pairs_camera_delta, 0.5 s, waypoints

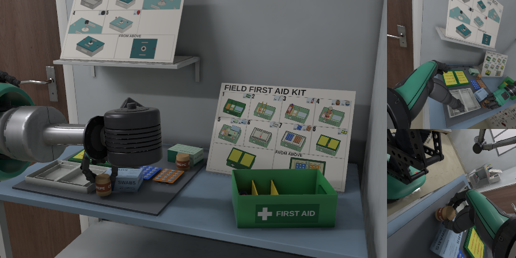R -250 132 1080, 1 85 53, -100 1 0, 36, tips 16 21 124, 24 73 125, 6 72 125, -10 40 64, -21 39 57. L -566 -122 1159, 81 59 -7, -32 35 -88, 96, tips 15 12 123, 21 -106 124, 4 -106 125, -13 -107 122, -28 -104 102. Base. Camera 507, -1 -96 -29

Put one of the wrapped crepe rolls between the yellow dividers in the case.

R: position x=+62 y=-45 z=-25 rotation rx=+0.0 ry=+15.1 rz=+4.7 grip=-15 thumb thumb_x=+0 thumb_y=+8 thumb_z=-1 index index_x=+0 index_y=-4 index_z=+0 middle middle_x=+0 middle_y=-5 middle_z=-1 ring ring_x=+0 ring_y=+0 ring_z=-5 little little_x=+0 little_y=+1 little_z=-4 | L: position x=+0 y=+0 z=+0
